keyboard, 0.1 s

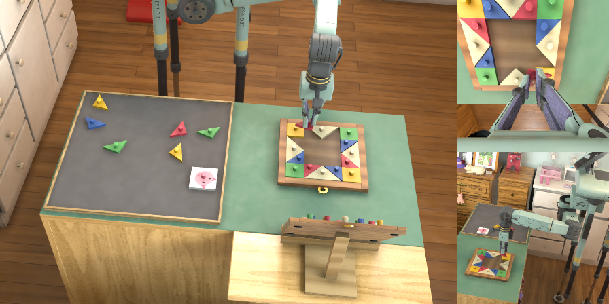R 256 1194 1188, -1 100 0, -100 -1 8, 10. Base. Camera 2022, 2 75 66, 100 -3 0

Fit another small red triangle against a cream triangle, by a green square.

> d18 f3 s1 q4 x10
